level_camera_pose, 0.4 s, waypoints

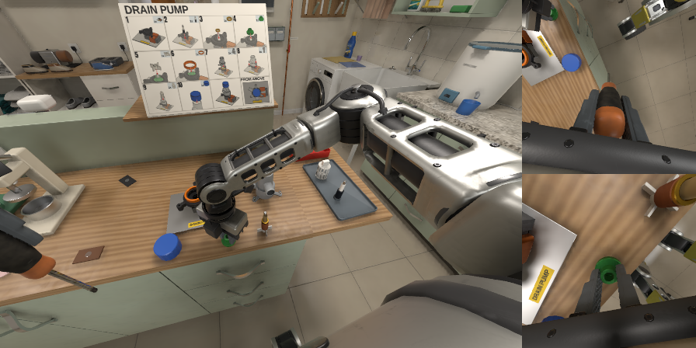R -90 448 222, 0 100 0, 88 0 -48, 21. L -270 184 74, 2 100 -2, -38 -1 -93, 29. Base. Head -20 44. Camera 471, 0 69 72, 100 0 0
R478612306500600500588500452021 L432546269502600498462499407029 B500500500 E500500

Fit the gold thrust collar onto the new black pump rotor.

R478612306500600500588500452032 L432546268502600498462499407000 E501500
